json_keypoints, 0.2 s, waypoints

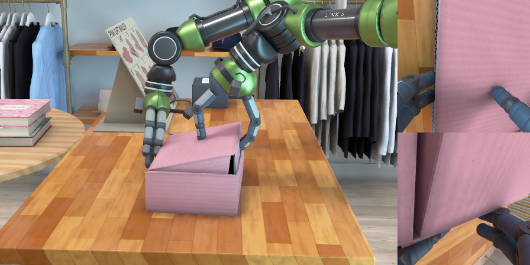R 521 -31 50, 2 74 -67, -21 66 72, 28, tips 0 -23 145, 12 22 147, -12 22 147. L 374 5 102, 15 -2 -99, 99 -4 15, 64, tips 0 42 145, 12 -39 147, -12 -40 147. Base. Camera 370 1125 422, 4 -96 -27, -100 -5 0
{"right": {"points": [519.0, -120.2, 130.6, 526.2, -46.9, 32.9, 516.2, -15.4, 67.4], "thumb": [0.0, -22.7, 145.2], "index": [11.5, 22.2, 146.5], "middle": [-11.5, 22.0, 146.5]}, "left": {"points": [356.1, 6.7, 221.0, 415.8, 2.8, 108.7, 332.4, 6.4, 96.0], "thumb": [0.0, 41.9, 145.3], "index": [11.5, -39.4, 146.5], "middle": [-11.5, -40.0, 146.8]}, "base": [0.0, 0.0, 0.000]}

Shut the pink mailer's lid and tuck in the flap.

{"right": {"points": [518.6, -120.0, 130.8, 525.9, -47.1, 32.7, 515.7, -14.9, 68.0], "thumb": [0.0, -22.6, 145.2], "index": [11.5, 24.1, 146.8], "middle": [-11.5, 21.7, 146.4]}, "left": {"points": [365.3, 6.0, 218.5, 404.2, 3.5, 99.8, 335.1, 6.4, 97.3], "thumb": [0.0, 38.9, 145.3], "index": [11.5, -37.3, 146.4], "middle": [-11.5, -38.0, 146.8]}, "base": [-0.1, 0.0, 0.000]}
